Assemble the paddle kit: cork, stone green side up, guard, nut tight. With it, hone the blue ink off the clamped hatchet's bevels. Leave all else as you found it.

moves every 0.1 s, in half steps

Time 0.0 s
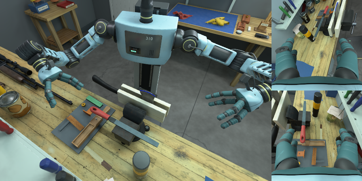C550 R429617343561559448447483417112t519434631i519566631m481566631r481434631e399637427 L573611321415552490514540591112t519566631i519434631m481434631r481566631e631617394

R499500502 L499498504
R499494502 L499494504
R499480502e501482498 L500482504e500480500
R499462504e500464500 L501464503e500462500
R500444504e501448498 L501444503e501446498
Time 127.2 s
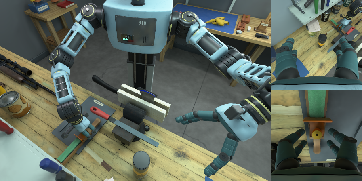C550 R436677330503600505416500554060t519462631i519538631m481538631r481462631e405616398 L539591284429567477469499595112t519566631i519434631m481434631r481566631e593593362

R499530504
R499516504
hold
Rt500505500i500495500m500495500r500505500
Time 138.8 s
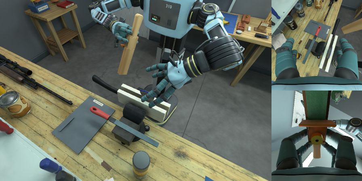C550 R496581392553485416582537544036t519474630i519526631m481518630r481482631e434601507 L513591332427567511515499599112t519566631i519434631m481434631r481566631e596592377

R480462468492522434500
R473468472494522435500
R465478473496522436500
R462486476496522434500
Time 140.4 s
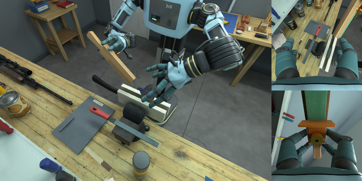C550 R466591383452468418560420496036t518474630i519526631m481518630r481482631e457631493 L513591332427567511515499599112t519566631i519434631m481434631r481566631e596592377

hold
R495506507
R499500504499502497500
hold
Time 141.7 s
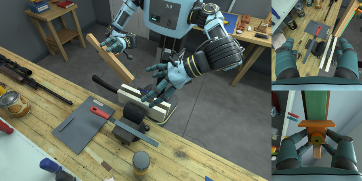C550 R465593383448471419555417495036t518474630i519526631m481518630r481482631e459632492 L513591332427567511515499599112t519566631i519434631m481434631r481566631e596592377

R501498503
R514504493
R530514480498498499500
R554526461498496499500
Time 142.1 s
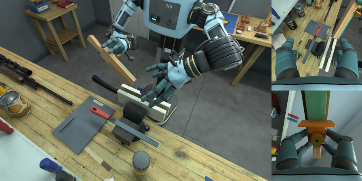C550 R468594381449471419555417495036t518474630i519526631m481518630r481482631e461633491 L513591332427567511515499599112t519566631i519434631m481434631r481566631e596592377

R570536448500494500500
R585544437500492500500
R591548433501490498500
R590546437501490498500
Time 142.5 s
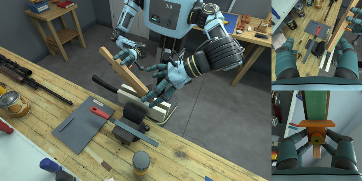C550 R481602370452471417555417497036t518474630i519526631m481518630r481482631e470634483 L513591332427567511515499599112t519566631i519434631m481434631r481566631e596592377

R584544447503490499500
R571538468504490500500
R555532487505490498500
R533520498505492498500
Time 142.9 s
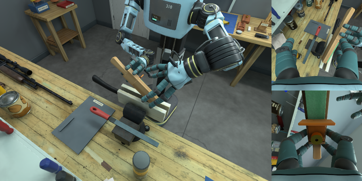C550 R492608364456472415555417498036t518474630i519526631m481518630r481482631e478634477 L513592332427567511515499599112t519566631i519434631m481434631r481566631e596592377

R517508505503494499500e496496499
Re492496499
hold
R506500507
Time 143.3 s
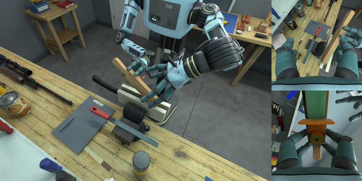C550 R493609364456472415556417498036t518474630i519526631m481518630r481482631e479633476 L513592332427567511515499599112t519566631i519434631m481434631r481566631e596592377

hold
hold
R531518487505492498500
R549530470505490498500
R524514488
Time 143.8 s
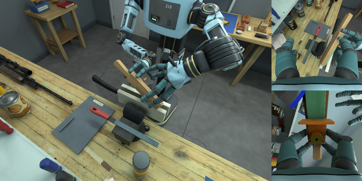C550 R496611361457473414555417498036t518474630i519525631m481518630r481482631e482633474 L512591332427567511515499599112t519566631i519434631m481434631r481566631e596592377

R480482522504492500500
R438454553
R425446563
R467474534i500455472r500541474
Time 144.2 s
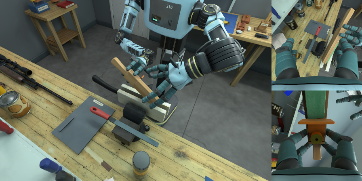C550 R491607365458474413556417498036t518473631i519525631m481518630r481482631e476634479 L513592331426567512515499599112t519566631i519434631m481434631r481566631e596592377

R521512496e510494487
R567542462
R581550453
R539522483
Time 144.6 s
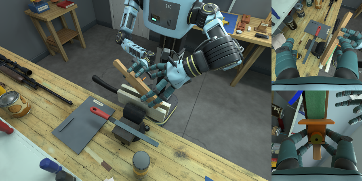C550 R496611361458473413556417499036t518473631i519525631m481518630r481482631e481633475 L513592332427567511515499599112t519566631i519434631m481434631r481566631e596592377

R482484523
R436454556
R423444564
R467474534
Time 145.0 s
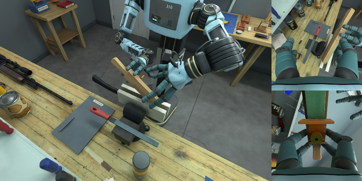C550 R491607365458474413556417498036t518473631i519525631m481518630r481482631e476634479 L513592332427567511515499599112t519566631i519434631m481434631r481566631e596592377

R523512492e510494487
R568542460e548488461
R581550453503494499500
R539520483
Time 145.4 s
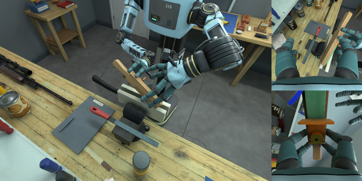C550 R496611361458473413556417499036t518473631i519525631m481518630r481482631e481633475 L513592332427567511515499599112t519566631i519434631m481434631r481566631e596592377

R482484523
R436454556
R425446565
R467474534
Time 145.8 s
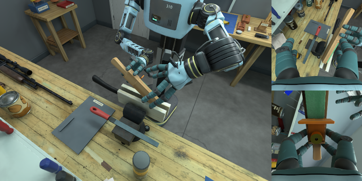C550 R491607365459474413555417498036t518473631i519525631m481518630r481482631e476634479 L513592332427567511515499599112t519566631i519434631m481434631r481566631e596592377

R522512494e510496485
R568542460e546490460
R581550453
R539520483
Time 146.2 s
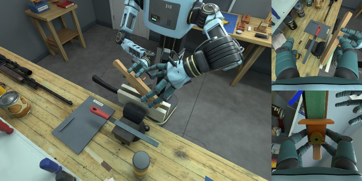C550 R496611361458473413556417499036t518473631i519525631m481518630r481482631e481633475 L513592332427567511515499599112t519566631i519434631m481434631r481566631e596592377

R482484523
R436454556
R423446564
R467474534
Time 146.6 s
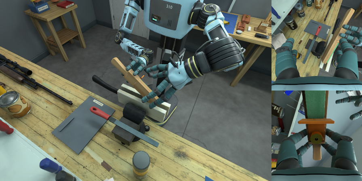C550 R491607365459474413555417498036t518473631i519525631m481518630r481482631e476634479 L513592332427567511515499599112t519566631i519434631m481434631r481566631e596592377

R522512494
R568542460e548490461
R581550453
R539520483
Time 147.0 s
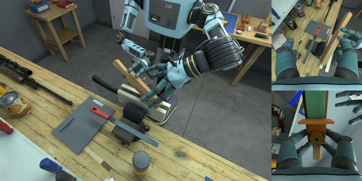C550 R496611361458473413556417499036t518473631i519525631m481518630r481482631e481633475 L513592332427567511515499599112t519566631i519434631m481434631r481566631e596592377

R482484523
R435454556
R423446564
R467474534
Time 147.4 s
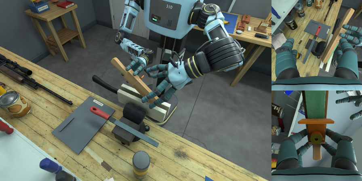C550 R491607365459474413555417498036t518473631i519525631m481518630r481482631e476634479 L513592332427567511515499599112t519566631i519434631m481434631r481566631e596592377

R525512493e510494487
R568542460
R581548453
R536520484
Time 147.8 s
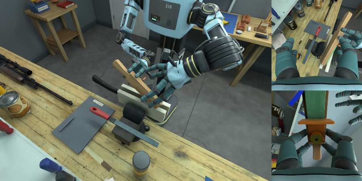C550 R496611361458474413556417499036t518473631i519525631m481518630r481482631e481633475 L513592332427567511515499599112t519566631i519434631m481434631r481566631e596592377

R482482523
R436454556
R425446565503494499500
R467474534
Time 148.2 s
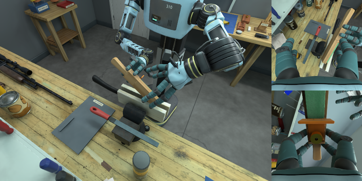C550 R491607365459474412555417498036t518473631i519525631m481518630r481482631e476634479 L513592332427567511515499599112t519566631i519434631m481434631r481566631e596592377

R519508497
R540522480e522494477
hold
hold
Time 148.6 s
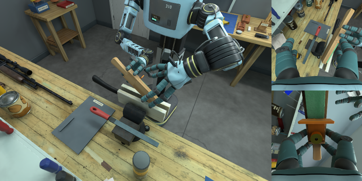C550 R493608363459474413556417499036t518473631i519525631m481518630r481482631e478634478 L513592332427567511515499599112t519566631i519434631m481434631r481566631e596592377

hold
R501500509
hold
R516510498i499456472m499459473r499540475
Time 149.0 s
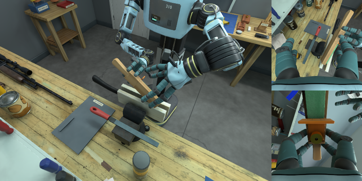C550 R494609363459474412556417499036t518473631i519525631m481518630r481482631e478634477 L513592332427567511515499599112t519566631i519434631m481434631r481566631e596592377

R543528478
R540526481
R503498508
R458466539
